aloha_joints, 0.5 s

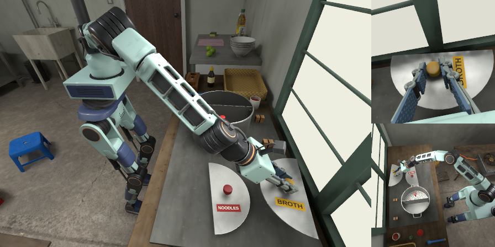R joints 55 73 26 60 -136 -22 -95, 720 -418 125, 77 3 -63, 5 -100 1, 28. Torso joints 424. Base. Camera 462 -736 587, -8 78 -63, 100 9 -3
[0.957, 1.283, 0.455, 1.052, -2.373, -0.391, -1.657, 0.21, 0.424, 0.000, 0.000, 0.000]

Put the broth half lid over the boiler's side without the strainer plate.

[1.218, 1.050, 0.816, 1.599, -2.242, 0.215, -1.667, 0.00, 0.424, 0.000, 0.000, 0.000]
